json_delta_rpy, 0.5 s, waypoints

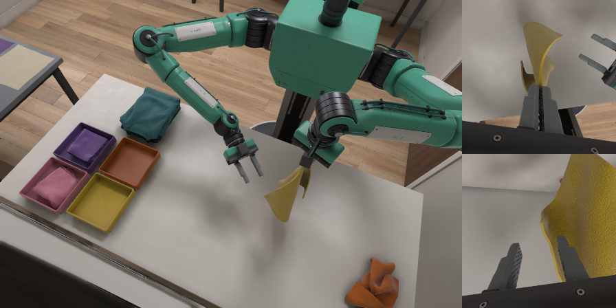R 559 -45 195, 58 76 -30, -80 60 0, 44. L 563 85 403, 0 0 -100, -35 -94 0, 3. Base. Camera 977 18 1049, -47 -17 -86, -40 91 4

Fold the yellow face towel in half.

{"right": {"position": {"x": 0.0, "y": 0.1, "z": 0.0}}, "left": {"position": {"x": -0.1, "y": 0.1, "z": 0.1}, "rotation": {"roll": 0.0, "pitch": 0.0, "yaw": 0.1}, "grip": 0.03}, "base": {"forward": -0.1, "left": 0.1, "turn_left": 0.0}}
